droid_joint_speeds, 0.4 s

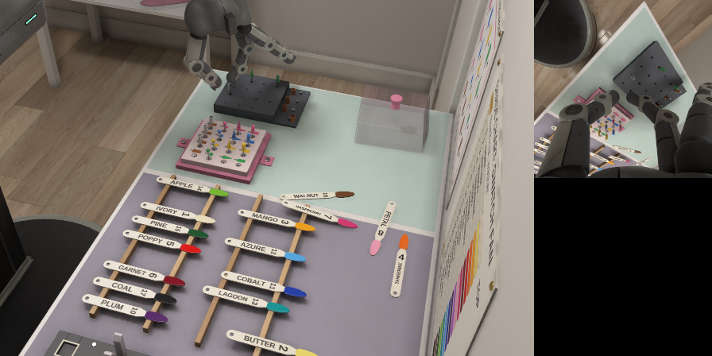R joints -35 26 -12 123 6 32 -41, 477 192 86, 6 5 -100, 72 69 7, 11, tips 0 -18 176, 30 122 159, 0 16 178, -30 124 157. Torso joints 759. Base. Camera 799 -741 739, -18 71 -68, 96 26 3

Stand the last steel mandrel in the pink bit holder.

[-0.09, 0.18, 0.06, -0.10, 0.06, -0.10, 0.15, 0.93, 0.000, 0.000, 0.000, 0.000, 0.000, 0.000, 0.000, 0.000, 0.000, 0.000, 0.000, 0.000, 0.000, 0.000, 0.000, 0.000]
